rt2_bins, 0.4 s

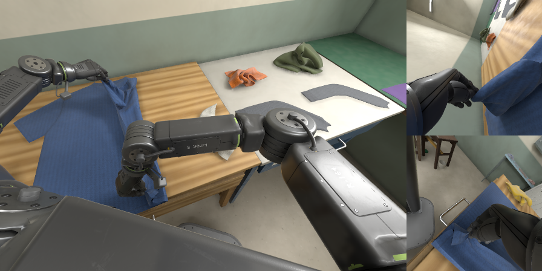R 207 221 184, 12 -13 -98, -66 73 -18, 0, tips 10 37 105, 18 44 106, 2 45 106, -11 38 102, -23 40 92. L 560 544 250, 55 8 -83, -64 69 -35, 0, tips 11 -49 101, 19 -39 104, 3 -41 106, -11 -38 102, -23 -40 92. Base. Head 14 54. Camera 123 22 640, 56 14 -82, 25 -97 0

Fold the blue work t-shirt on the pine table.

0 139 111 145 120 122 128 255 128 128 128 128 128 128 128 128 128 128 128 128 128 128 128 151 94 168 139 137 138 254 128 128 128 128 128 128 128 128 128 128 128 128 128 128 128 128 128 128 128 128
